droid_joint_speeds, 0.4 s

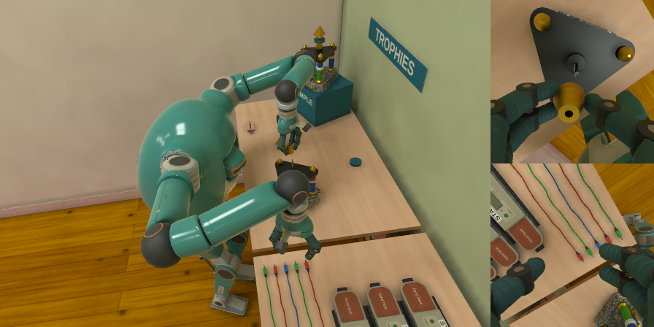R joints 107 99 -67 106 -70 101 47, 429 -385 305, 1 1 -100, -97 22 -1, 50, tips 0 -34 146, 12 33 147, -12 33 147. L joints 115 51 -61 122 -71 98 -15, 346 53 270, 1 0 -100, -41 -91 -1, 21, tips 0 19 145, 12 -20 146, -12 -20 146. Torso joints 429. Base. Camera 509 -874 1056, -26 70 -66, 96 24 -11

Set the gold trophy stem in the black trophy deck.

[0.00, 0.00, 0.00, 0.00, 0.00, 0.00, 0.00, 0.60, 0.000, 0.000, 0.000, 0.000, 0.000, 0.000, 0.000, 0.000, 0.000, -0.01, 0.01, 0.00, 0.02, 0.00, -0.01, 0.01, 0.95, 0.000, 0.000, 0.000, 0.000, 0.000, 0.000, 0.000, 0.000, 0.000, 0.000, 0.000, 0.000, 0.000]
